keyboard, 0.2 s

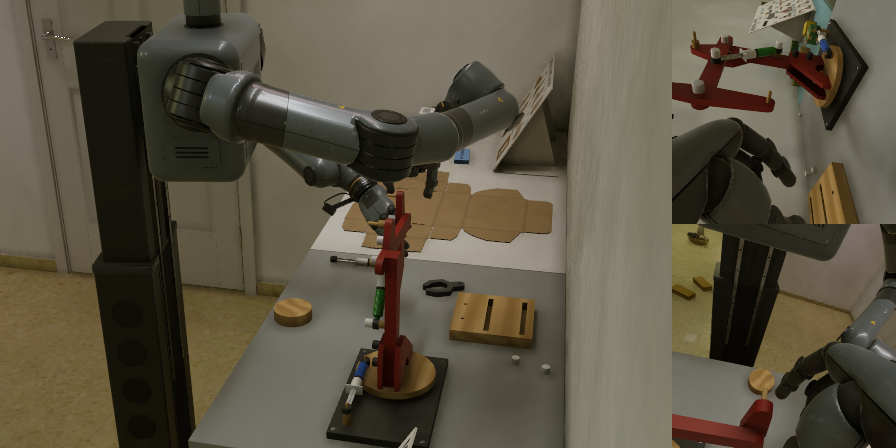R 130 586 1477, -8 96 -26, -84 7 54, 36, tips 17 10 123, 27 82 125, 6 44 75, -13 41 67. L 131 766 1608, 68 71 -17, -1 24 97, 14, tips 17 -25 123, 25 -68 125, 6 -44 75, -13 -40 66. Base. Camera 907, -1 41 91, 100 1 0

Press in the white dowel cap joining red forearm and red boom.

R> a11 f18 w1 q5 j2 L> x1
